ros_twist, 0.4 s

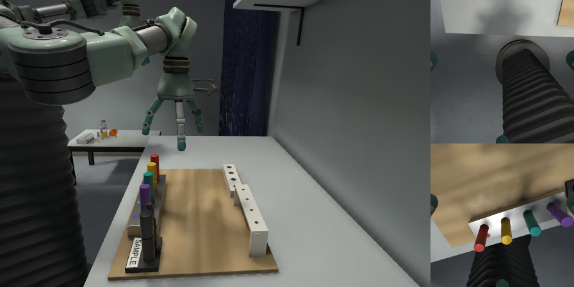R 381 -466 204, -1 0 -100, -99 -15 1, 142, tips 0 -82 147, 71 41 146, -72 41 146. L 453 -25 360, 0 0 -100, 0 -100 0, 142, tips 0 82 147, 71 -41 147, -71 -41 147. Base. Camera 76 -1011 400, 58 74 -33, 79 -61 4

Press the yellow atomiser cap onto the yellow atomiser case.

right_twist: {linear: {x: 0.002, y: -0.002, z: 0.002}, angular: {x: 0.00, y: 0.00, z: 0.00}}
right_gripper: {position: 0.142}
right_thumb: {thumb_x: 0.000, thumb_y: 0.000, thumb_z: 0.000}
right_index: {index_x: 0.000, index_y: 0.000, index_z: 0.000}
right_middle: {middle_x: 0.000, middle_y: 0.000, middle_z: 0.000}
left_twist: {linear: {x: -0.001, y: 0.001, z: 0.000}, angular: {x: 0.00, y: 0.00, z: 0.00}}
left_gripper: {position: 0.142}
left_thumb: {thumb_x: 0.000, thumb_y: 0.000, thumb_z: 0.000}
left_index: {index_x: 0.000, index_y: 0.000, index_z: 0.000}
left_middle: {middle_x: 0.000, middle_y: 0.000, middle_z: 0.000}
cmd_vel: {linear: {x: 0.000, y: 0.000}, angular: {z: 0.000}}
